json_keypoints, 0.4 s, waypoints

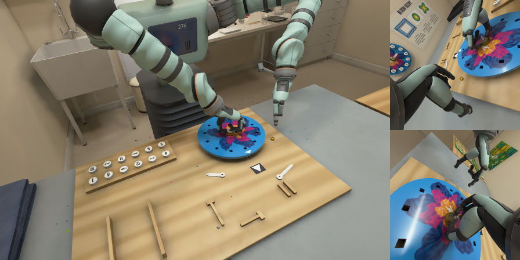R 463 38 39, 0 0 -100, 48 88 0, 14, tips 14 21 91, 14 57 92, 6 37 62. L 490 192 69, 0 0 -100, -77 64 0, 48, tips 13 2 103, 12 -80 105, 5 -37 62. Base. Camera 915 -239 480, -74 25 -62, 40 91 -10
{"right": {"points": [463.6, 38.4, 159.0, 455.3, 23.3, 39.0, 471.5, 52.7, 38.9], "thumb": [14.0, 20.9, 90.9], "index": [14.3, 57.2, 91.7], "middle": [5.7, 36.9, 62.5]}, "left": {"points": [490.0, 191.6, 188.5, 464.1, 213.5, 68.5, 516.4, 170.0, 68.5], "thumb": [12.8, 2.2, 103.4], "index": [12.4, -80.3, 104.5], "middle": [4.7, -36.5, 62.3]}, "base": [0.0, 0.0, 0.000]}

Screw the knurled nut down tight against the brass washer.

{"right": {"points": [463.7, 37.4, 158.8, 451.9, 28.1, 38.9, 474.3, 45.9, 38.7], "thumb": [14.2, 24.6, 89.5], "index": [14.7, 51.8, 90.1], "middle": [5.7, 36.9, 60.5]}, "left": {"points": [490.0, 191.4, 188.5, 464.2, 213.3, 68.5, 516.3, 170.0, 68.5], "thumb": [13.0, 2.2, 103.8], "index": [12.9, -80.4, 104.6], "middle": [4.7, -36.5, 62.2]}, "base": [-0.1, 0.0, 0.000]}
